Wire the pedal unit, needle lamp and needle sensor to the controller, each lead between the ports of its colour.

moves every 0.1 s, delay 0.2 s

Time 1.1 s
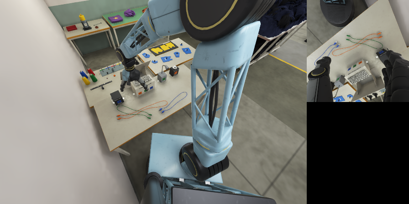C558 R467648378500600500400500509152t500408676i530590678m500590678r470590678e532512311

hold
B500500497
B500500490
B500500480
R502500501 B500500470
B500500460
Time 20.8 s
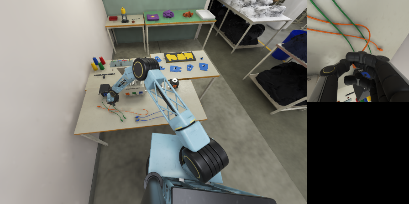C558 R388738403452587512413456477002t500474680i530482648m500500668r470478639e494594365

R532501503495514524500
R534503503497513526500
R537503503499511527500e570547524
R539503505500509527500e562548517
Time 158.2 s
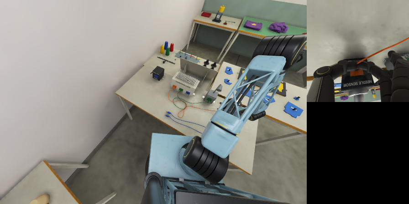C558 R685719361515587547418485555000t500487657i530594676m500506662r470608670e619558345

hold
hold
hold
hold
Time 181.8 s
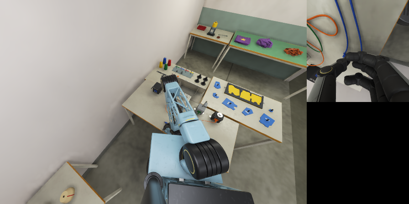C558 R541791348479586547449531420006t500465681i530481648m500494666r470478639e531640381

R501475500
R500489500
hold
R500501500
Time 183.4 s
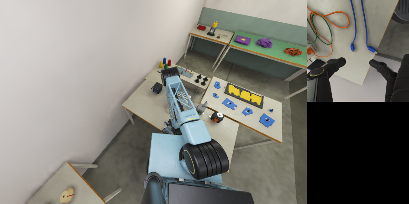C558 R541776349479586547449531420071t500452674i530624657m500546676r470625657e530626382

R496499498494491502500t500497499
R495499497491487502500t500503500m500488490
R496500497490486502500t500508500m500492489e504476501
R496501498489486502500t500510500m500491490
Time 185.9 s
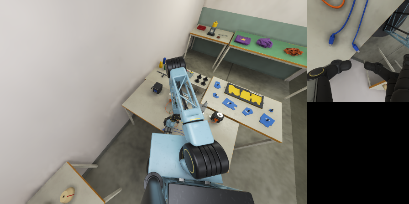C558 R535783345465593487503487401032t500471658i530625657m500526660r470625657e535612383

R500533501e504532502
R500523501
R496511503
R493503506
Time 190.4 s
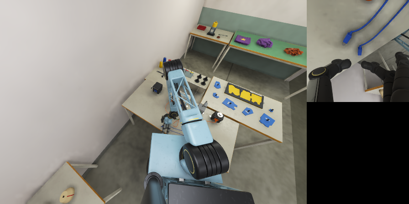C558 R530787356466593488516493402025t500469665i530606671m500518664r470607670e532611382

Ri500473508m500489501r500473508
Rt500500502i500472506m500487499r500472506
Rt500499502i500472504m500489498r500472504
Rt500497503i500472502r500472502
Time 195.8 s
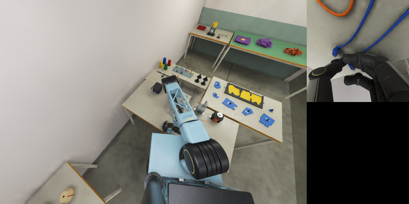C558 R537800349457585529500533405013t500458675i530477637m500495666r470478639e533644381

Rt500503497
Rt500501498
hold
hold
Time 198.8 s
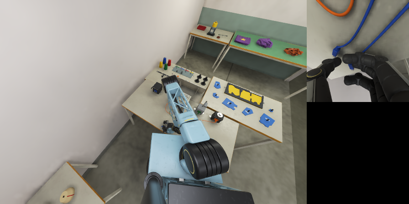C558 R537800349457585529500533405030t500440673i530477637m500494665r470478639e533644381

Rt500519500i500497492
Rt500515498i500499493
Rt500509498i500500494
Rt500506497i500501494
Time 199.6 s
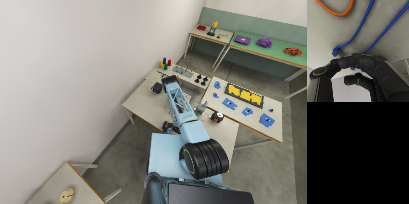C558 R537800349457585529500533405007t500465670i530475621m500495666r470478639e533644381

Rt500502497m500499499
Rt500502497m500498499
Rt500490500m500498498
Rt500467505
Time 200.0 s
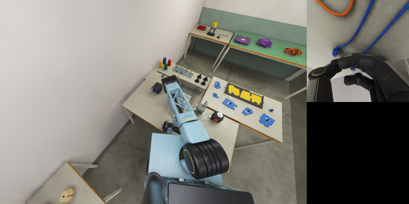C558 R537800349457585529500533405005t500466667i530475621m500495666r470478639e533644381

Rt500465505
Rt500478504m500500501
Rt500497502m500501501
Rt500507501
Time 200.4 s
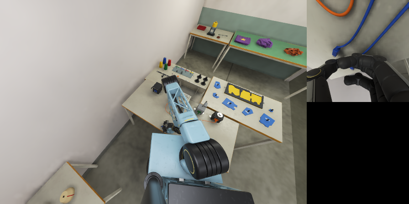C558 R537800349457585529500533405026t500444671i530475621m500493664r470478639e533644381

Rt500509500
hold
Rt500504499
hold
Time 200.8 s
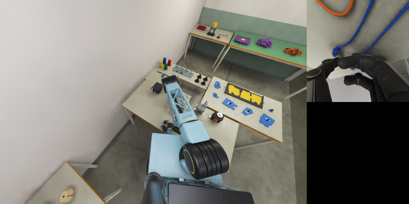C558 R537800349457585529500533405029t500442672i530475621m500494665r470478639e533644381

Rt500502500
Rt500501500
hold
R500498500t500499501
R500490500
R500479500
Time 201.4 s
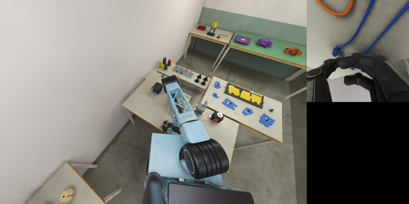C558 R537800349457585529500533405025t500446672i530475621m500494665r470478639e533643381

R500468500t500499501e500471503
R500461500e501464503
R500462501
R500468500
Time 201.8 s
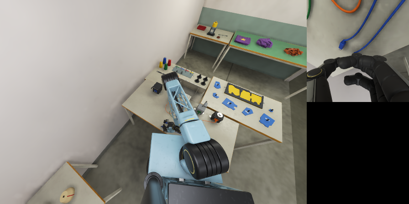C558 R537790349457585529500533405026t500445673i530475621m500494665r470478639e532637382

R500481500
hold
R500500500
hold
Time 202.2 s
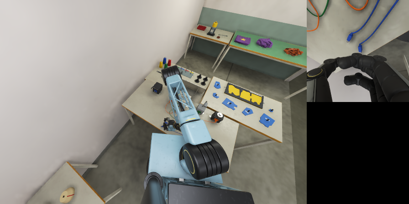C558 R537779349457586529500533405026t500444673i530475621m500494665r470478639e531624383

Rt500502499i500502510
Rt500520498i500503512
Rt500520498i500503511
Rt500519497i500503510
Rt500511497i500502509
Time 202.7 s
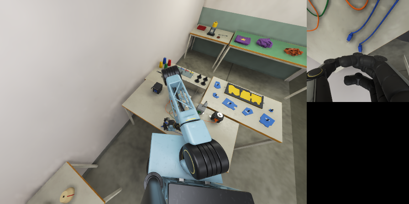C558 R536779349457585529500533405023t500448672i530476628m500494665r470478639e531624383

Ri500502508
Ri500501506
hold
hold
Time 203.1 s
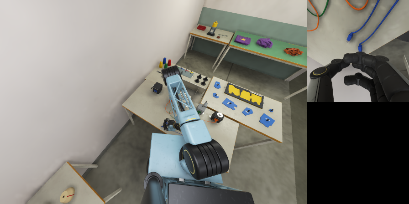C558 R536779349457585529500533405004t500467669i530479641m500494665r470478639e531624383

hold
Ri500502504
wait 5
Rt500499501
hold
Rt500498501
Rt500498501
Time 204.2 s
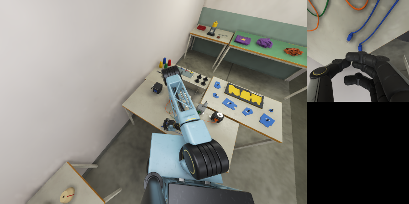C558 R536779349457585529500533405006t500465672i530481647m500494665r470478639e531624383

Rt500498502
Rt500498502
Rt500486502
Rt500464504
Rt500473504
Rt500480502
Rt500488501
Rt500490501
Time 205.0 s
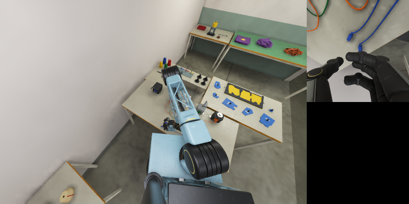C558 R536779349457585529500533405031t500439677i530481647m500494665r470478639e531624383

Rt500490500
Rt500489500
Rt500489499
Rt500489499
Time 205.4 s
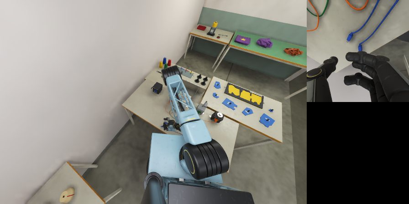C558 R536779349457585529500533405045t500425678i530481647m500494665r470478639e531624383

Rt500490498
hold
hold
Rt500508500
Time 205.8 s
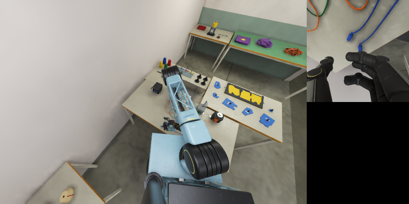C558 R536779349457585529500533405058t500413676i530481647m500494665r470478639e531624383

Rt500525504
Rt500530504
Rt500530502
Rt500525498
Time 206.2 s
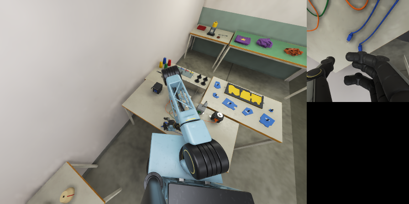C558 R536779349457585529500533405047t500424678i530481647m500494665r470478639e531624383

Rt500520496
hold
hold
hold
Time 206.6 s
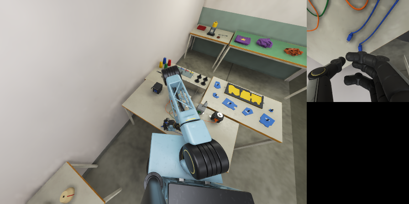C558 R536779349457585529500533405016t500455676i530481647m500494665r470478639e531624383

R500516500500499498500t500501500
R499532500501498496500
R498542500501498496500e490537496
R499541500501499497500e495536496
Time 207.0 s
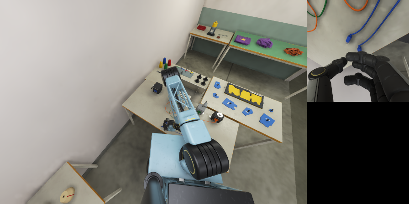C558 R536783349458586529502533405014t500457676i530481647m500494665r470478639e530626383

R501534499e500530497
R501523499
R500511500
R500504500
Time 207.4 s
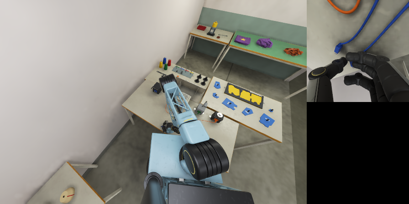C558 R536799349460587529504534406013t500457676i530481647m500494665r470478639e528641381

R500502501
Rm500501501
Ri500500498m500502502
Ri500498493
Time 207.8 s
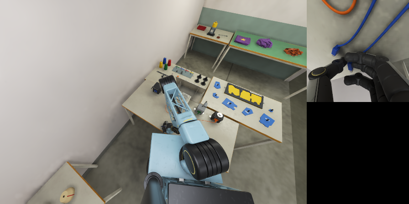C558 R536801349461587529504533406013t500458676i530480645m500494665r470478639e528643381

Rm500503502
Rt500505498i500498494m500503502
Rt500508496i500499497
hold
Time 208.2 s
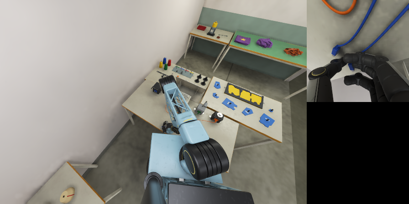C558 R536801349461587529504534406013t500457675i530478638m500494665r470478639e528643381

Rm500503502
hold
Rt500503500
hold
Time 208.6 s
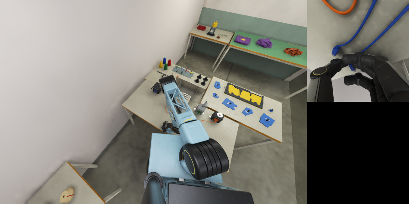C558 R536801349461587529504534406008t500463672i530477637m500494666r470478639e528643381

hold
Rt500495502i500498492m500499500
Rt500486503m500499499
Rt500473504i500498493
Rt500468502
Rt500475502m500501501
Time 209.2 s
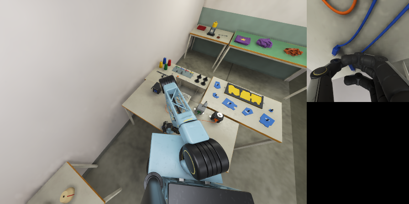C558 R536801349461587530504534406014t500456674i530476630m500493665r470478639e528644381

Rt500485502i500500499m500503502
Rt500491502m500504504
Rt500497501m500505504
Rm500506505
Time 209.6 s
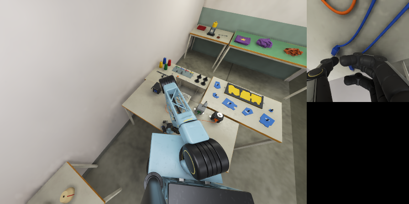C558 R536801349461587529504533406042t500428677i530475628m500493664r470478639e528643381

Rm500506504
Rm500507504
hold
R500500501
R500491500m500507503
R500479500500499500500
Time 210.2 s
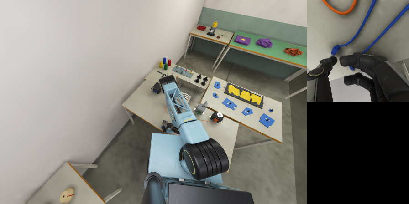C558 R536801349461587529504533406045t500426678i530475628m500494666r470478639e528643381

R501466499500494500500t500497500m500500499
R501458499500489500500t500493499m500496497e492461501
R501459499500487500500t500491499m500495497e493461500
R502465499500488500500t500491498m500496498
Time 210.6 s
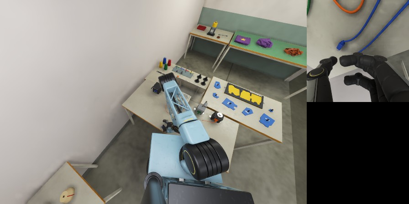C558 R536790349460587527509533406052t500425678i530475628m500499668r470478639e525631381

R501479498500492501500
R500492499t500496499
Rm500499500
Rt500498500
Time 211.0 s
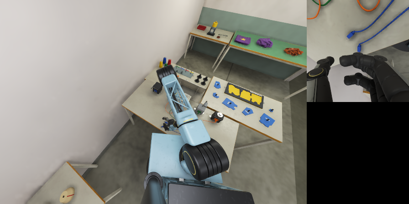C558 R537777348456587521522534409056t500416676i530475628m500495665r470478639e524621381

Rt500503499
Rt500511502
Rt500519505
Rt500520504
